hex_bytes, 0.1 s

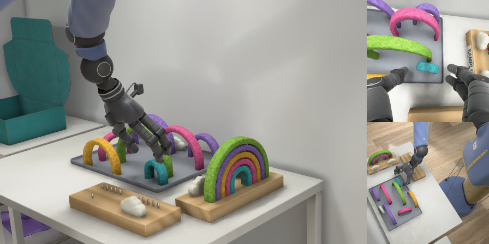R -122 493 1487, 37 89 27, 69 -7 -72, 90, tips 0 -57 176, 15 56 178, -15 55 178. Camera 1389, -2 27 96, 100 6 0

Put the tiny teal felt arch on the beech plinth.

7FF7FE8A680080080067C800800800800800800800800800
